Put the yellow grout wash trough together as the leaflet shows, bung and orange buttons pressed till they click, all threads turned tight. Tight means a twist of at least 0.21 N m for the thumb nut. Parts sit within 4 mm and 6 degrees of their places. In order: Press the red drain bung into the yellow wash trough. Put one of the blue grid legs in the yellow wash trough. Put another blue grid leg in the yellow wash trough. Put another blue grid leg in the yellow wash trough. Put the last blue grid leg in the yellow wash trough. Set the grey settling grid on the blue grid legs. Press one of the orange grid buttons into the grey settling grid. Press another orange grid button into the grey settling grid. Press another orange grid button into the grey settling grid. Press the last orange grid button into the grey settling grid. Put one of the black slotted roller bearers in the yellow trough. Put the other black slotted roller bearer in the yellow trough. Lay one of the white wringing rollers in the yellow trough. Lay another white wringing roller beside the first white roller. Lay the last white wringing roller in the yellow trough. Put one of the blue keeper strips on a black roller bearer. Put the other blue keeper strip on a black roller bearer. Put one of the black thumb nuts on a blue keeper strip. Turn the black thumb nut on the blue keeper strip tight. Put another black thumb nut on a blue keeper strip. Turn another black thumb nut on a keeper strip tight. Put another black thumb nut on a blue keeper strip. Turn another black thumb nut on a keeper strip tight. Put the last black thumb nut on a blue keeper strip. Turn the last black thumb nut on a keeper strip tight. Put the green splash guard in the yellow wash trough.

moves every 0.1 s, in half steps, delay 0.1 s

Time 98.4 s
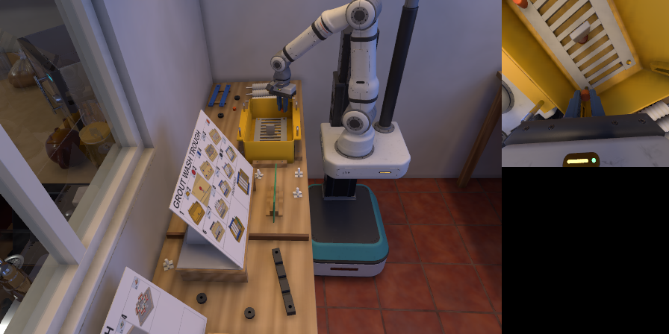C543 R526722578500600499416501555017e591606542

R501528502
R500510500
R500502500
hold
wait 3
R501510502
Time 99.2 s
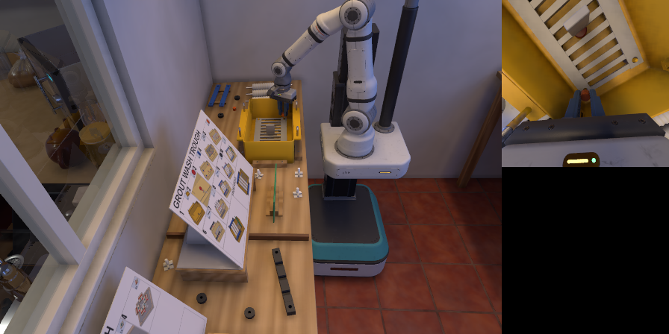C543 R526728579500600500416500555017e587607545

R501520502501498502500
R499522503
R500518500
R500512500
hold
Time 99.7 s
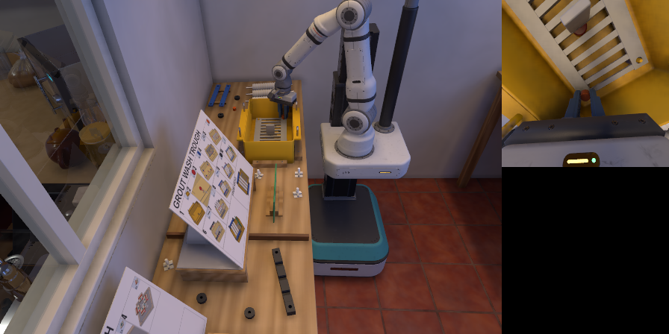C543 R527732579500600500416500554017e584607546

hold
R498508501
R498512501
R497516499
R497520499
hold
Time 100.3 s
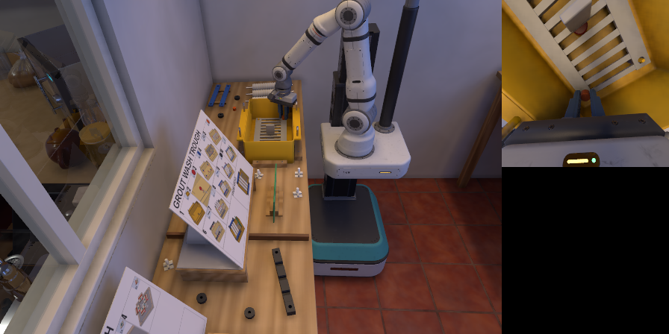C543 R527732579500600501416499554017e584607547

hold
R497508499
R497498499
R497496499
hold
hold
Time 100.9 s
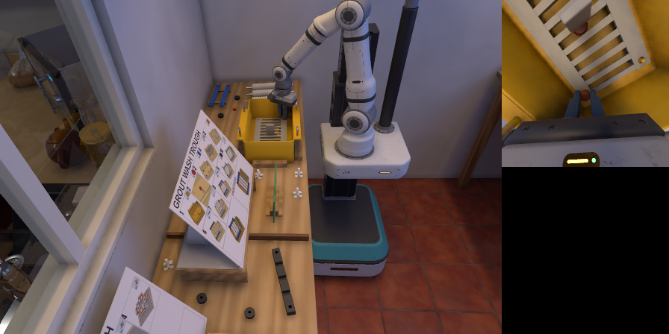C543 R527732579500600501416500554017e584607546

R497496499498500501510
R497496499498500501507
hold
R500498500
hold
hold
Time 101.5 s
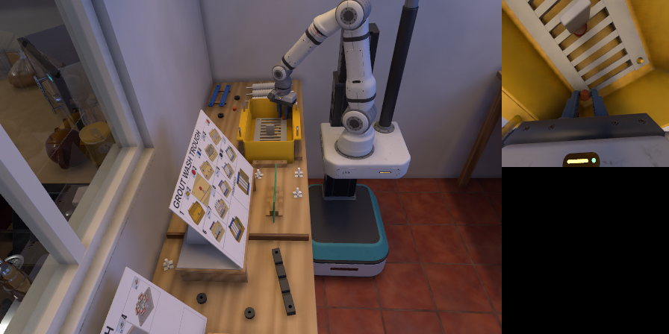C543 R527732579499600500416500554024e584607546

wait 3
R498462501
R493424504
R476400519500494500500
R451402535500488500505
R425424553500482500500
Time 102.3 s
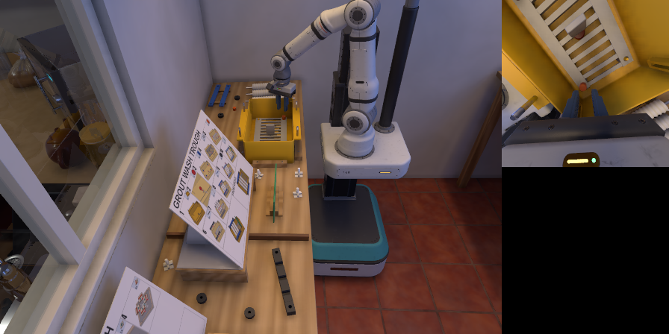C543 R524718581499600500415499553024e591606543

R407454566499476498500
R394486576499474498500
R390506578500472500500
R391518575500472500500
R391526575500474500500
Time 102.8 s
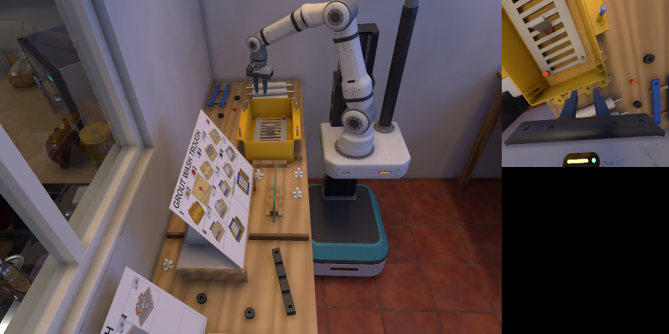C543 R500708598500600499406500534029e573611554

R393536574501474502500
R398544571501474502500
R412556563501478502500
R430566550501482502500
R461564528
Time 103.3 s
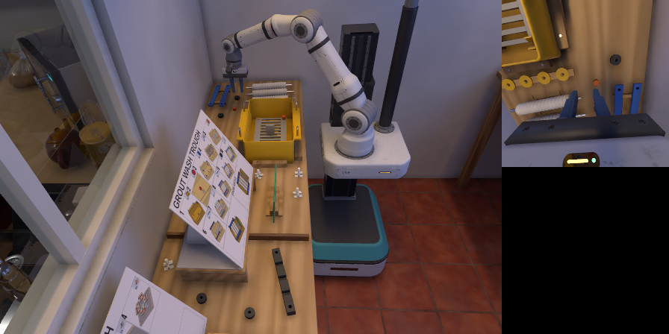C543 R473717617500600499401500511029e547627571

R485552511
R498530501
hold
R500502500
hold
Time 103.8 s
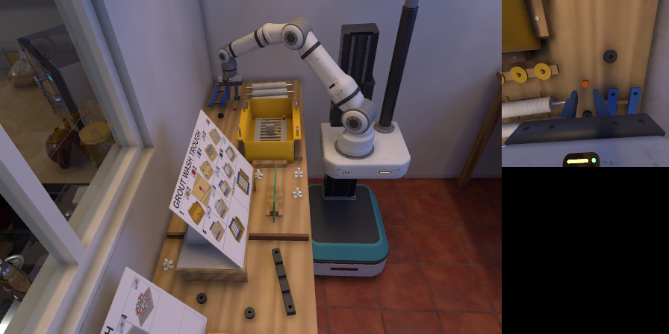C543 R468728620500600500400500507029e541634575

hold
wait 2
R499536498502498499500
R499572498
R497576499
R500552500
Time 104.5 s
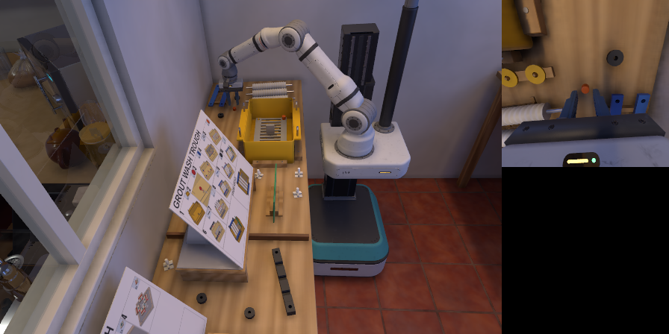C543 R467738620500600500400500506029e539636576

R502526499
hold
hold
R500498500500500500471
hold
hold
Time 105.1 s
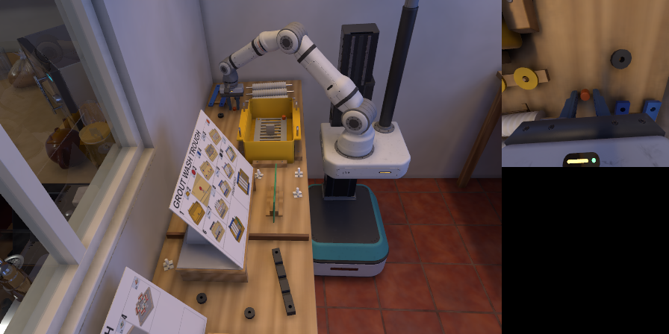C543 R468743620500600500400500506023e537639577

hold
hold
hold
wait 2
R499464498
R501424497
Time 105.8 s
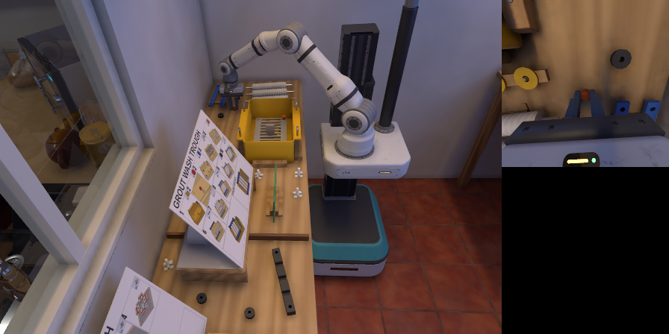C543 R468742620500600500400500506017e537639577

R507392492
R512380484
R522378471
R536388454
R553412432
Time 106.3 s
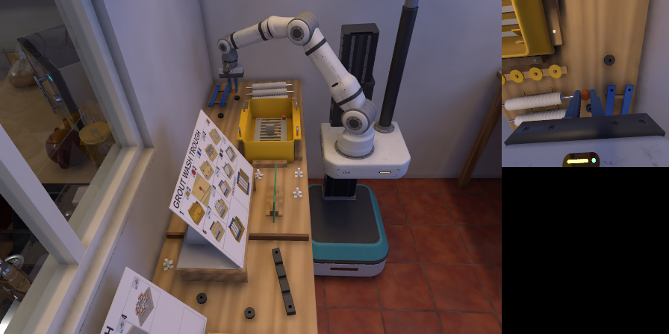C543 R471713616500600501400500506017e546628570

R566440415
R575474406
R577504402499498498500
R573538407
R565566418
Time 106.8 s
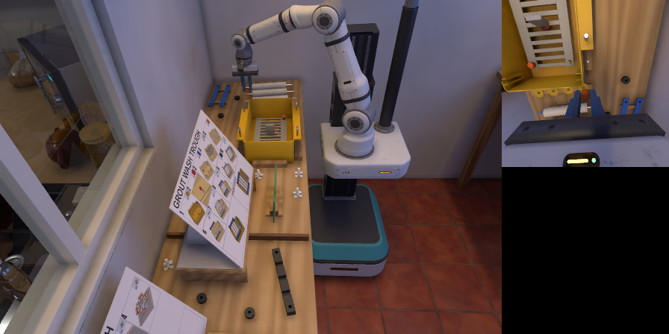C543 R489704592500600501400500505017e566613555

R546588443
R526596469
R509580488
R502556496
R502526499
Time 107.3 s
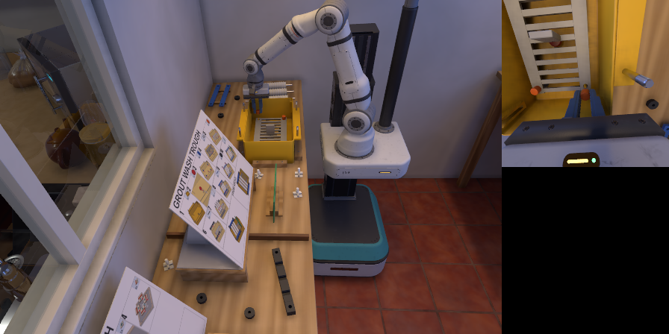C543 R498725582501600500400501505017e568612551

R500508500
hold
hold
hold
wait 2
R500510500501498502500
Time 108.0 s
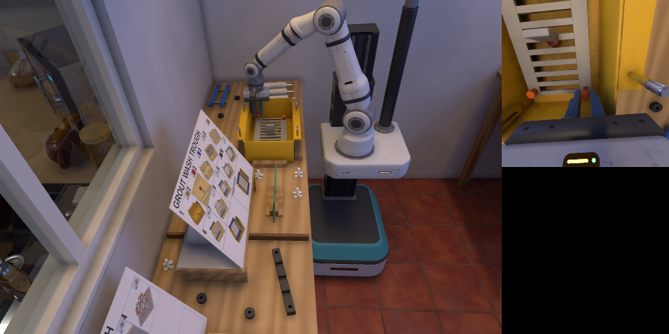C543 R498727582500600500400500505017e566612552

R500522500
R500524500501500502500
R500520500
hold
hold
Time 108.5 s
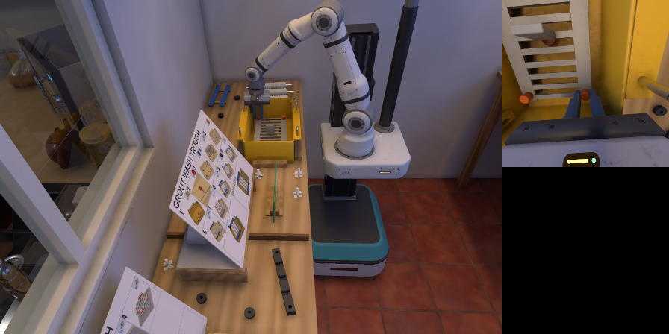C543 R498732582499600501400499505017e564613553

hold
R500506500
R500512500
R500516500
R498518501
R498520501
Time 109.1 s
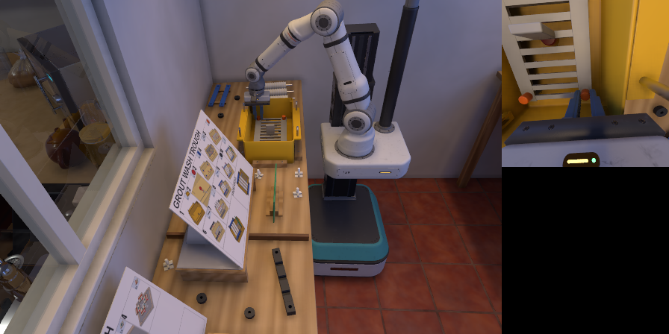C543 R498732582499600501400499505017e564613553

hold
hold
R500508500
R500498500
R500496500
hold
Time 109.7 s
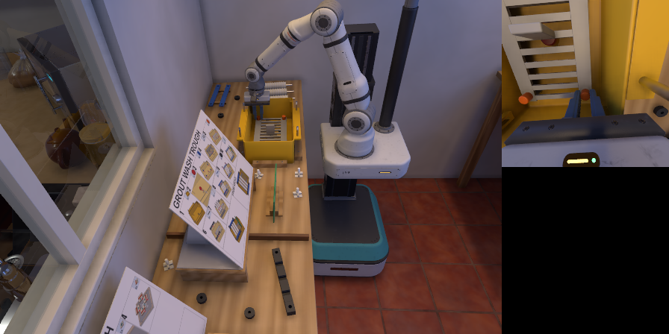C543 R498732582499600501400499505017e564614553

hold
R500494500500500500510
R500494500500500500507
hold
R499500498
hold
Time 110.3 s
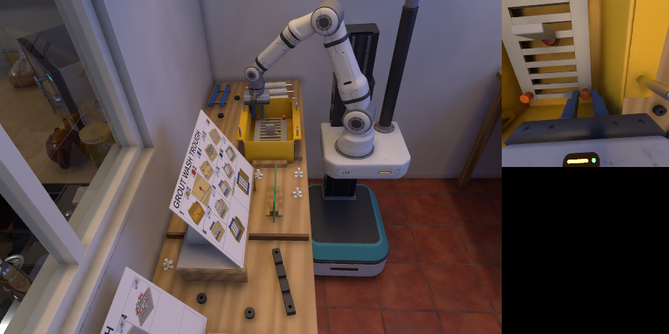C543 R498732582499600501400499505024e565613553

hold
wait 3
R502470496500496500500
R507440484500486500500
R520430451503462501500
R531442419503438501506
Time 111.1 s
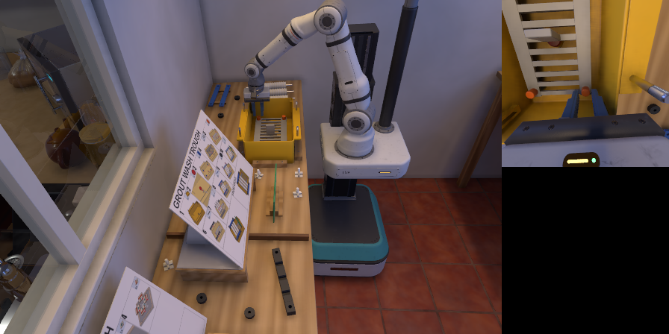C543 R499725580499600501400499500024e569611551

R542456397504422500500
R546468388504412500500
R544476384504408502500
R537480386502406503500
R523484392502406503500
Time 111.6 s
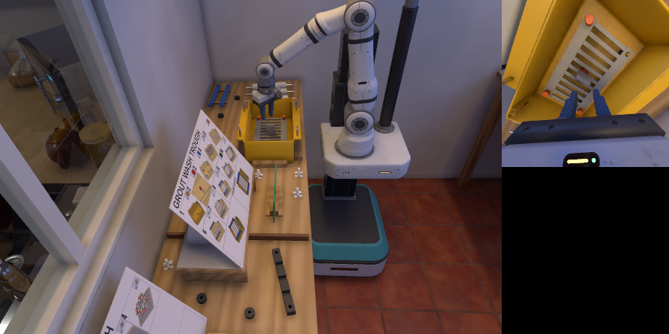C543 R510713551495600504430500428030e594606538

R508486398501406502500
R487486406499406503500
R470484413498408504500
R449484421498408504500
R433484428496406505500
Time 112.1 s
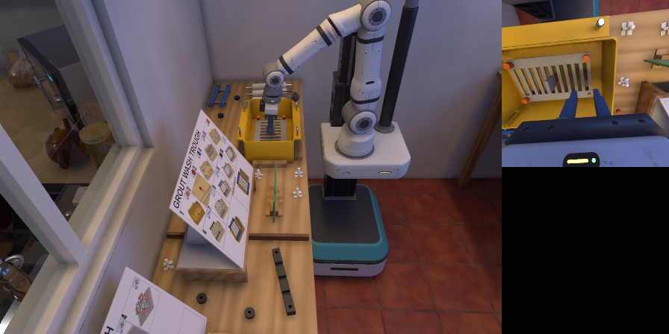C543 R509710527490599500501500400030e596606537

R413484438496406505500
R398484444496406505500
R386492448493406504500
R382504453493408504500
R388526459493414504500
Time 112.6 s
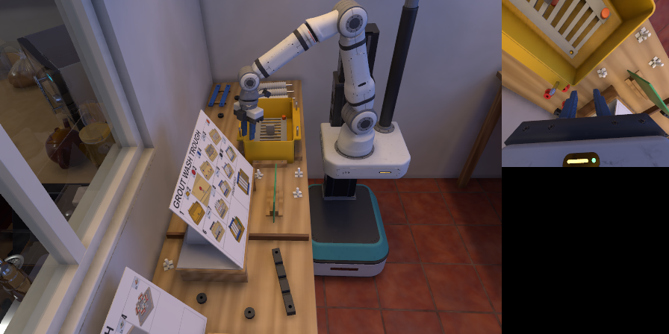C543 R486705510491599488577499437030e575609533

R400552464495422503500
R428578475495444503500
R456592484497468502500
R483578494498486501500
R495556499
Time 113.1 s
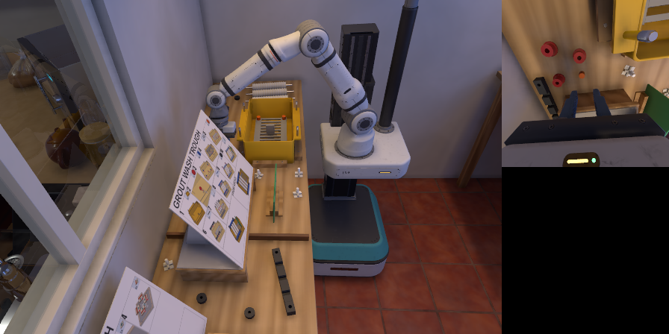C543 R463721502499598481600500491030e547621528

R500528500
hold
hold
R501500502
hold
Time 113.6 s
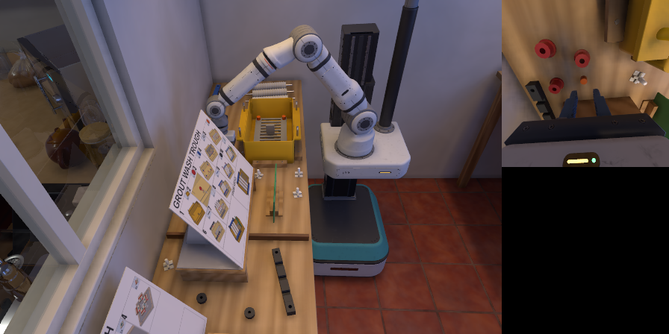C543 R463728502499598481600500493030e543624527

hold
hold
R496536498
R494570497498500501500
R495574499
R498552501
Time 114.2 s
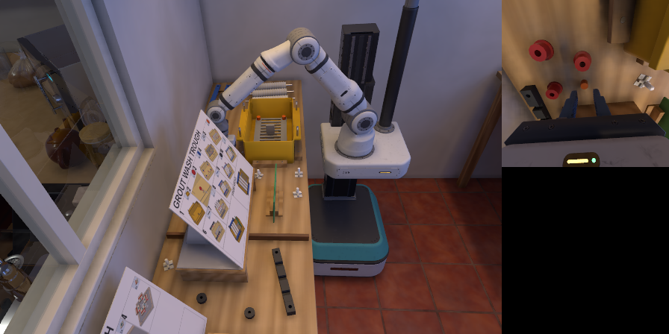C543 R462736502499598480600500493030e540626527

R500526500
R499510498
hold
hold
R500498500500500500471
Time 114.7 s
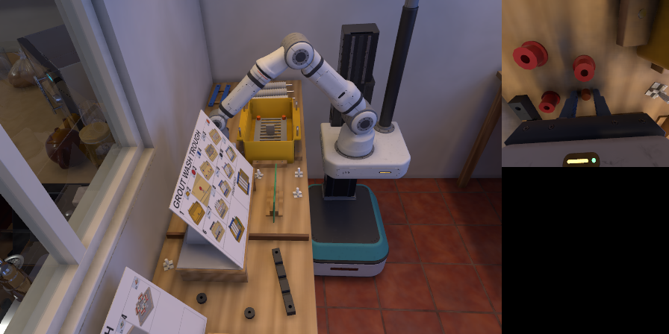C543 R462743502498598480600500493030e536629526

hold
hold
hold
hold
hold
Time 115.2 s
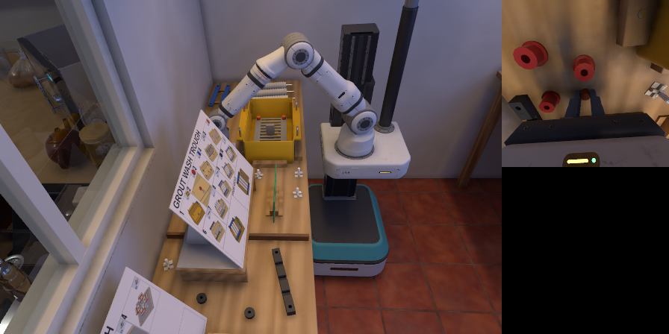C543 R462743502498598480600500493017e536629526

R501466502
R501426502
R505394504500502500500
R507384505500504500500
R513378511500508500500
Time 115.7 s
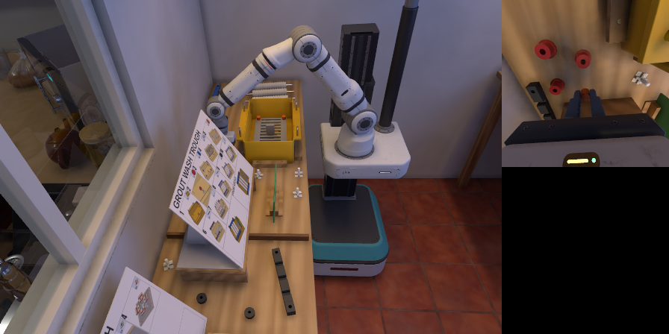C543 R462726502498598480600501492017e542624528

R523378519502514499500
R534386531501524497500
R549400541499534498500
R567430556500546500500
R582462568500556500500
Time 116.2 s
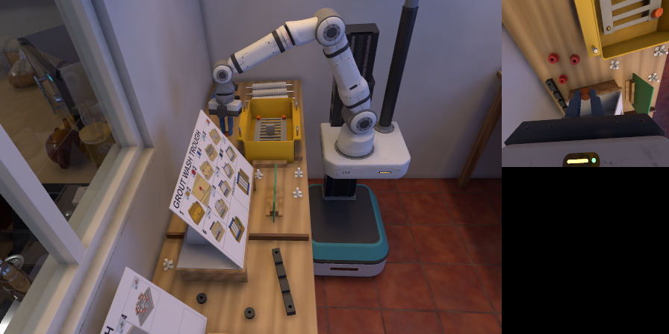C543 R474695512493598481594500466017e567611534

R585508573502560499500
R580546569502556499500
R563582551502544499500
R545602537500530500500
R524610521499518498500
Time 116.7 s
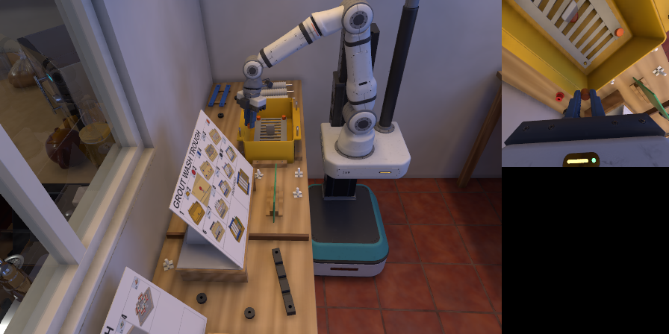C543 R491706527485598486571500430017e583607537

R512602509500508500500
R504578502
R503552501
R500526500500500500500
R500508500
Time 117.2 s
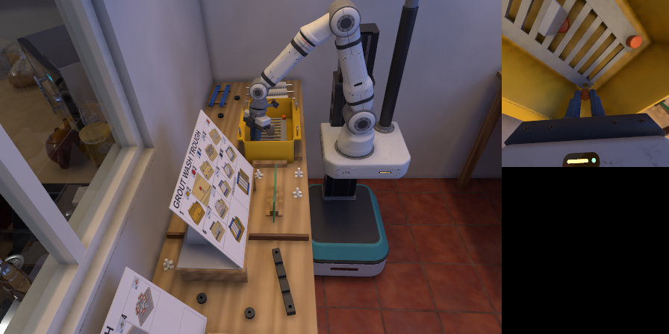C543 R494727529485598486567500426017e574609537

hold
hold
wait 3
R502510499
R503520501
R502522499
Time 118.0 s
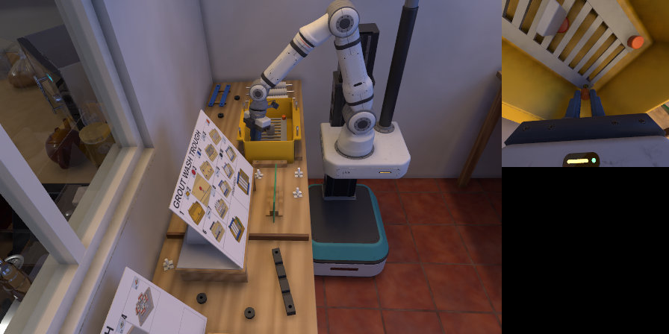C543 R494728529485598486567500426017e573609537

R500518500
R500510500
R500504500
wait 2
R500508500
R500512500
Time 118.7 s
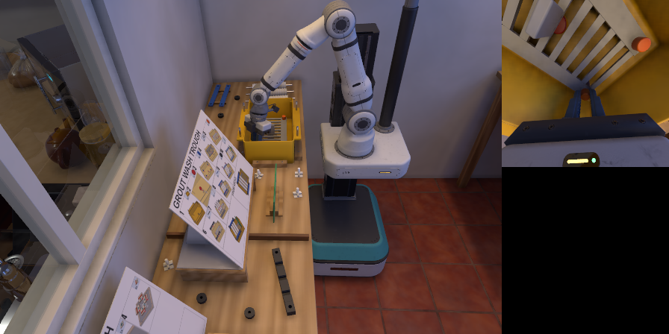C543 R494732529485598486567500426017e571610537

R500516500
R500520500
hold
hold
R500508500
